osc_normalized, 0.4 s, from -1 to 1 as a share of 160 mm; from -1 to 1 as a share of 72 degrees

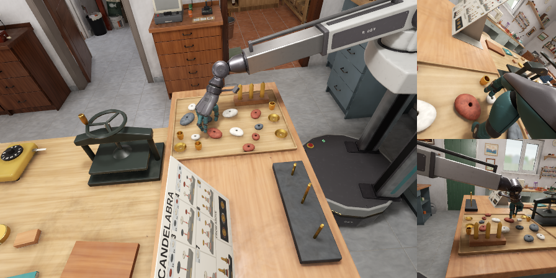R 800 294 863, 0 0 -100, 52 85 0, 67, tips 15 7 122, 24 89 123, 6 89 123, -8 31 78, -18 32 71. Base. Camera 634 1006 1532, 17 -67 -72, -98 -15 -9

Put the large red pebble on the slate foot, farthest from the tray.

[-0.082, 0.052, -0.173, 0.000, 0.000, 0.000, -0.45, 0.000, 0.000, 0.000, 0.000, 0.000, 0.000, 0.000, 0.000, 0.000, 0.000, 0.000, 0.000, 0.000, 0.000, 0.000, 0.000, 0.000, 0.000]
